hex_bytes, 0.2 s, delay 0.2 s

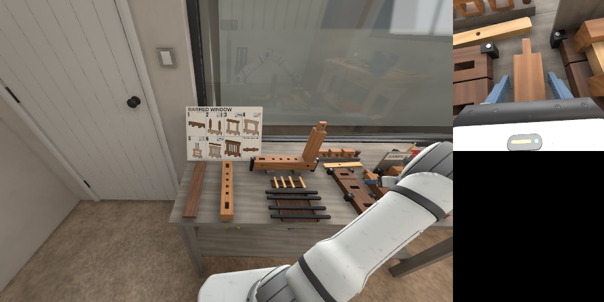R 708 574 489, 8 75 66, 99 0 -11, 72. Base. Camera 1363, 0 62 79, 100 0 0

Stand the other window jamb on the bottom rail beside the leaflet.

7FF7F4805800800800AAA800800800
